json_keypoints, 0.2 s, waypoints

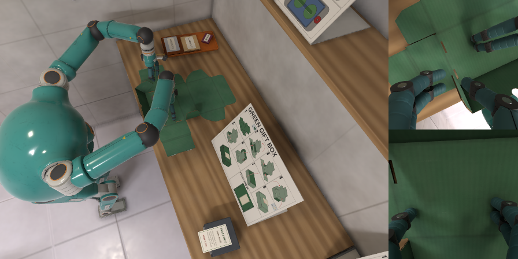R 560 63 868, 0 0 -100, -1 100 0, 112, tips 0 -65 146, 12 64 146, -12 65 146. L 530 214 960, 2 -14 -99, -45 -89 11, 23, tips 0 21 145, 12 -19 147, -12 -18 146. Base. Camera 399 -647 1979, 19 44 -88, 94 -35 3
{"right": {"points": [559.2, 62.5, 988.0, 559.9, -3.5, 867.9, 559.1, 128.9, 868.1], "thumb": [0.0, -65.1, 145.6], "index": [11.5, 64.1, 146.4], "middle": [-11.5, 64.6, 146.4]}, "left": {"points": [527.5, 230.6, 1078.6, 520.4, 195.1, 962.2, 539.5, 233.0, 957.3], "thumb": [0.0, 21.0, 145.2], "index": [11.5, -19.4, 146.8], "middle": [-11.5, -18.3, 146.4]}, "base": [0.0, 0.0, 0.000]}

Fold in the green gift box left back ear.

{"right": {"points": [559.3, 65.3, 975.2, 559.5, -3.5, 856.6, 559.3, 128.8, 853.7], "thumb": [0.0, -63.5, 146.2], "index": [11.5, 66.7, 146.6], "middle": [-11.5, 64.3, 146.4]}, "left": {"points": [568.7, 259.7, 1066.1, 560.5, 236.8, 947.3, 586.1, 260.4, 946.1], "thumb": [0.0, 17.6, 146.0], "index": [11.5, -14.4, 146.8], "middle": [-11.5, -14.8, 147.2]}, "base": [0.0, -0.1, 0.000]}
